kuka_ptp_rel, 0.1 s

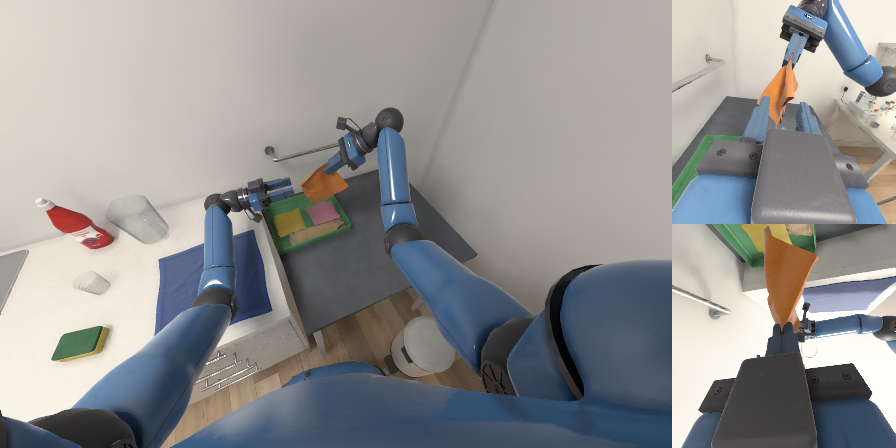R joints 4 48 80 52 -110 108, 675 -88 1142, 13 74 -67, -98 0 -19, 3. L joints 5 34 66 93 -87 -80, 662 44 1098, 13 -99 7, -99 -13 0, 40. Torso joints 677. Base. Head -10 52. Camera 104 -13 1596, 60 -11 -79, -17 -98 0

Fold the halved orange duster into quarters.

R: GRIP(4.3)
L: PTP_REL {A1 -0.43, A2 -0.97, A3 1.96, A4 -0.50, A5 1.09, A6 1.14}
L: GRIP(34.7)
